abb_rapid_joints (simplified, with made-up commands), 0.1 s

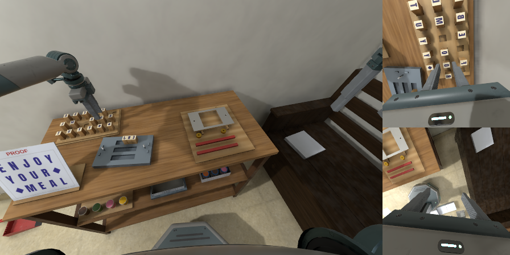R joints 122 82 -88 121 -68 116 -118, 388 -472 326, 0 0 -100, -30 -96 0, 102. L joints 93 51 -101 78 94 -82 -53, 682 429 79, 0 0 -100, 98 18 -1, 38. Torso joints 662. Base. Camera 133 -5 583, 65 -4 -76, -6 -100 0
T_ROB_R: MoveAbsJ [121.7,81.8,-87.7,120.9,-67.6,115.6,-118.5], v10, fine, tool0;
T_ROB_R: g_MoveTo 101.7;
T_ROB_L: MoveAbsJ [92.8,50.7,-100.8,77.8,93.8,-81.9,-52.7], v10, fine, tool0;
T_ROB_L: g_MoveTo 38.4;
Set_torso [661.8];
Set_base [0.0,0.0,0.0];

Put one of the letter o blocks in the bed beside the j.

T_ROB_L: MoveAbsJ [92.7,50.8,-100.9,78.2,93.3,-81.6,-52.0], v20, fine, tool0;
